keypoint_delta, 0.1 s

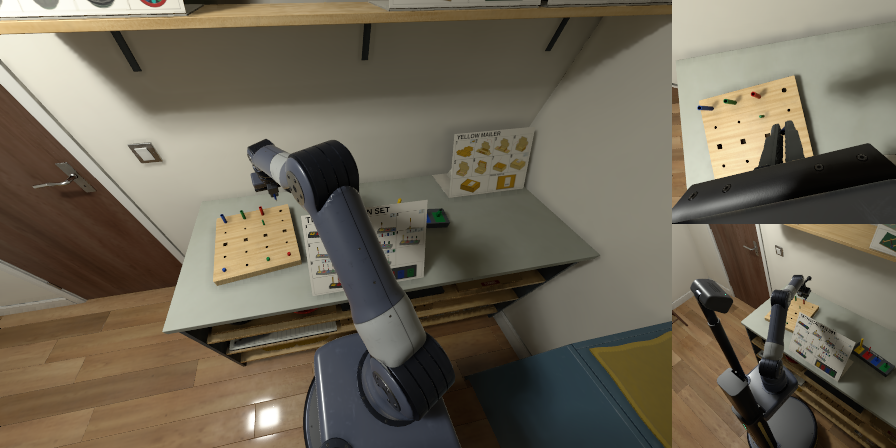R -228 554 625, -12 93 35, 94 0 34, 7. Base. Head -9 49. Camera 1598, 0 76 65, 100 0 0

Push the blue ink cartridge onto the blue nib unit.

R552500506511500503499500497 B500500500
